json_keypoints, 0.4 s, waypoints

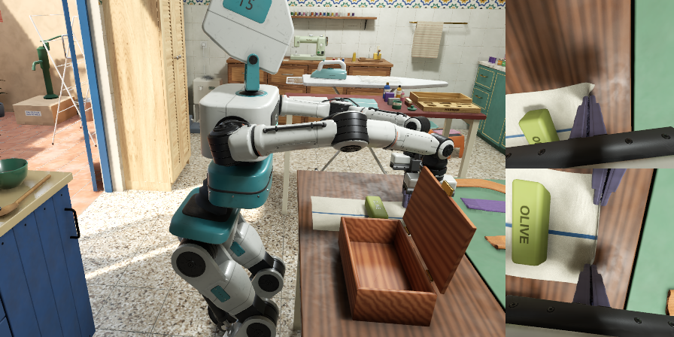R 600 -104 13, -1 4 -100, 100 6 0, 2. L 591 38 15, 1 -16 -99, 100 6 0, 2. Base. Camera 271 -1175 620, -15 91 -39, 99 17 1
{"right": {"points": [601.0, -108.8, 133.4, 589.5, -104.8, 13.5, 611.2, -103.4, 13.5]}, "left": {"points": [589.7, 56.7, 133.2, 601.5, 38.3, 14.7, 579.8, 36.9, 14.7]}, "base": [0.0, 0.0, 0.000]}

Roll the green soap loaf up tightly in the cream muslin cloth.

{"right": {"points": [577.9, -111.7, 161.1, 574.7, -107.0, 40.8, 594.9, -105.7, 42.0]}, "left": {"points": [566.8, 55.7, 160.7, 585.4, 38.0, 43.1, 565.2, 36.6, 41.8]}, "base": [-0.1, 0.0, 0.000]}
